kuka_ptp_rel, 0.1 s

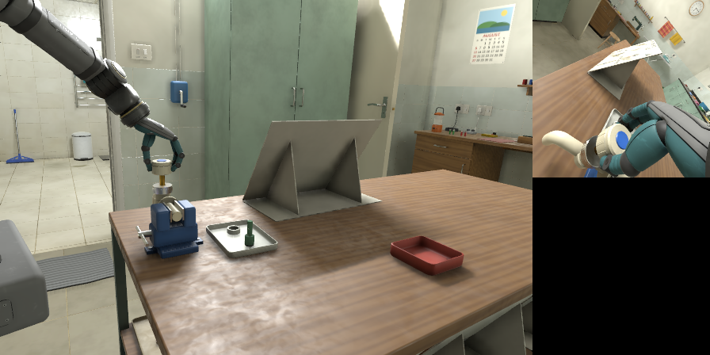R joints -50 0 -29 122 -43 37 75, 458 90 164, 0 0 -100, 93 -38 0, 37, tips 13 12 104, 20 62 105, 5 61 106. Torso joints 470. Base. Camera 92 -649 350, 66 71 -25, 74 -68 4

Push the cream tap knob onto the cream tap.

PTP_REL {A1 0.02, A2 0.07, A3 0.01, A4 0.07, A5 -0.08, A6 -0.12, A7 0.13}
GRIP(21.8)
